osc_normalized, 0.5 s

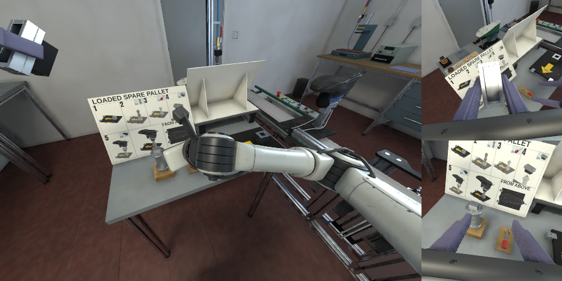R 496 75 199, 70 40 -59, 49 -87 0, 86. L 466 296 481, 77 -28 -57, -34 -94 0, 40. Base. Head -5 41. Camera 154 -7 522, 75 -6 -66, -8 -100 0

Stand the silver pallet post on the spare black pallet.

[0.049, 0.386, -0.414, -0.004, -0.003, 0.012, -0.28, 0.000, 0.000, 0.000, 0.000, 0.000, 0.000, 0.54, 0.000, 0.000, 0.000, 0.000, 0.000]
